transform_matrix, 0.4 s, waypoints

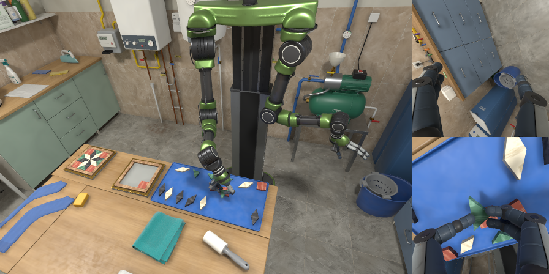R 520 -15 904, 0 1 -100, -33 -94 -1, 16, tips 0 -17 129, 12 17 131, -12 16 131. L 156 585 952, 17 68 -71, -48 -58 -66, 126, tips 0 75 145, 12 -74 147, -12 -74 147. Base. Camera 1182 211 1874, -70 -30 -65, -32 94 -9
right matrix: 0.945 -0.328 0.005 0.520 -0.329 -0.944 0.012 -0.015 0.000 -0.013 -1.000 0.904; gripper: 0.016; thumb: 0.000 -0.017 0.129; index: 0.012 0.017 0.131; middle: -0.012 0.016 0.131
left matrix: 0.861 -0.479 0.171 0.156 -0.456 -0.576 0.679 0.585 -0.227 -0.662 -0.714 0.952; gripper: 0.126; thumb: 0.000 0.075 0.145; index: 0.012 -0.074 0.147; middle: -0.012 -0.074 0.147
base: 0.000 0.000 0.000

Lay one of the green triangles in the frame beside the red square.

right matrix: 0.719 -0.695 0.006 0.541 -0.695 -0.719 0.000 -0.201 0.004 -0.005 -1.000 0.904; gripper: 0.001; thumb: 0.000 -0.009 0.125; index: 0.012 0.011 0.128; middle: -0.012 0.010 0.128
left matrix: 0.861 -0.480 0.171 0.156 -0.455 -0.576 0.679 0.585 -0.227 -0.662 -0.714 0.951
